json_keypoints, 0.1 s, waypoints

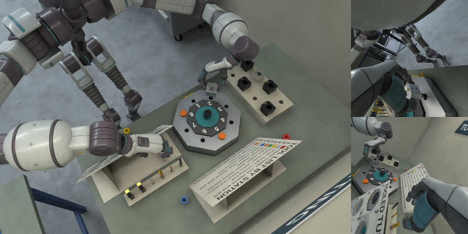R 716 -157 291, 1 0 -100, 64 77 1, 46, tips 21 25 153, 34 91 155, 9 91 155. L 623 292 148, 20 -36 -91, 85 53 -2, 44, tips 22 -25 153, 34 -89 154, 9 -89 155. Base. Camera 1031 -276 1164, -37 28 -89, 71 70 -7
{"right": {"points": [715.4, -156.9, 410.9, 695.0, -181.9, 290.7, 737.4, -131.5, 291.1], "thumb": [20.8, 24.8, 153.0], "index": [34.0, 91.1, 155.0], "middle": [9.4, 91.1, 154.7]}, "left": {"points": [598.6, 334.6, 257.4, 650.1, 308.6, 147.5, 596.2, 274.9, 148.6], "thumb": [22.0, -25.1, 153.2], "index": [34.2, -89.0, 154.4], "middle": [9.3, -89.3, 154.5]}, "base": [0.0, 0.0, 0.000]}

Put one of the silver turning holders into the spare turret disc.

{"right": {"points": [715.4, -157.3, 411.2, 694.5, -182.2, 291.1, 737.2, -131.9, 291.3], "thumb": [21.0, 24.5, 153.3], "index": [33.9, 91.6, 155.2]}, "left": {"points": [597.7, 335.1, 253.1, 643.0, 304.8, 143.4, 601.3, 279.1, 144.3], "thumb": [23.4, -60.9, 142.3], "index": [32.4, -71.7, 150.3], "middle": [7.8, -73.0, 149.2]}, "base": [0.2, 0.1, 0.000]}
